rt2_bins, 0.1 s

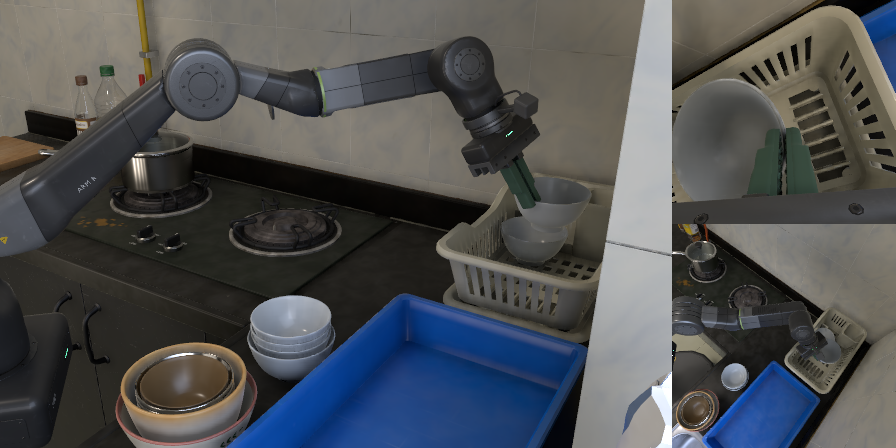R 896 -98 237, 46 -22 -86, -83 -46 -32, 3. Camera 418 -976 618, 19 90 -40, 98 -21 -1

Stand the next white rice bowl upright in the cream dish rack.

0 129 128 128 129 128 129 255
